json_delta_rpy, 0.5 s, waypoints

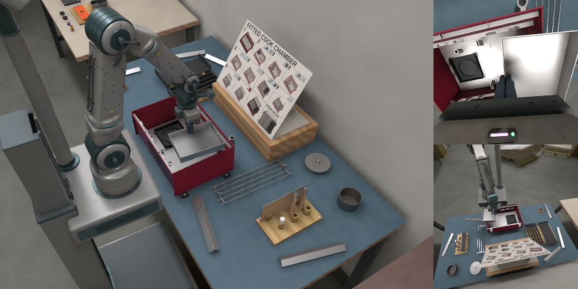R 361 72 207, 1 -1 -100, -5 -100 1, 1. Base. Camera -10 -899 1252, 30 61 -74, 89 -45 0

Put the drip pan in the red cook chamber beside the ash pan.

{"arm": {"position": {"x": -4.0, "y": 44.0, "z": -105.3}, "rotation": {"roll": 0.2, "pitch": 0.3, "yaw": 6.4}, "grip": 0.00}}
